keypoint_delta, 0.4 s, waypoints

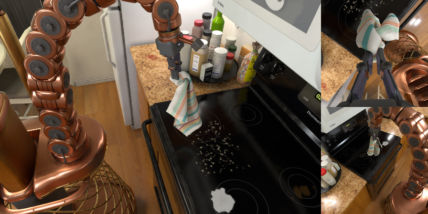R 56 435 623, 20 98 -2, -55 9 -83, 6. Camera 1692, 0 69 73, 100 0 0

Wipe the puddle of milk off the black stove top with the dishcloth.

R538507411509497483517494488
